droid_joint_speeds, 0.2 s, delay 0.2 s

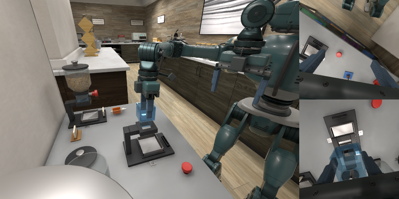R joints 97 43 -93 71 -87 87 -129, 584 -292 200, 10 2 -99, 37 93 6, 58. L joints 111 2 -90 81 -69 94 -100, 410 -74 295, 0 0 -100, 0 100 0, 110. Torso joints 348. Base. Camera 861 41 461, -59 -67 -44, -75 66 1

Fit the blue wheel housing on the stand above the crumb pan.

[-0.04, 0.04, -0.01, 0.06, -0.02, -0.05, 0.02, 0.52, 0.00, -0.01, 0.00, 0.00, 0.00, 0.00, 0.01, 0.00, 0.000, 0.000, 0.000, 0.00]
